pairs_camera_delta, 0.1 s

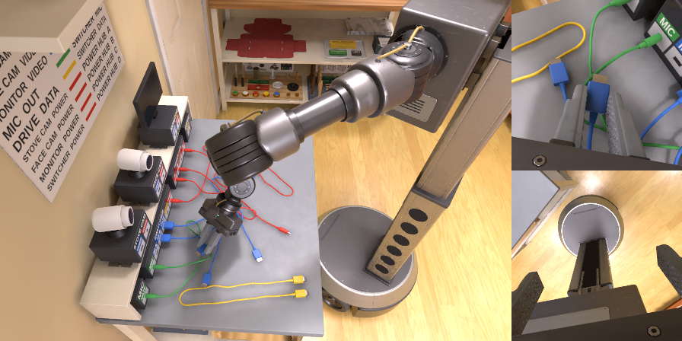R 349 -552 968, 1 63 78, 60 -63 50, 110. L -139 206 932, -47 85 22, -73 -52 44, 20. Base. Camera 924, -1 -63 -78

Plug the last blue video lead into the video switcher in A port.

R: position x=+0 y=+1 z=-1 rotation rx=+0.1 ry=+0.0 rz=+0.0 | L: position x=-17 y=+2 z=+2 rotation rx=-0.3 ry=+6.4 rz=+9.6 grip=-20 | base forward=+0 left=+0 turn_left=+0.0
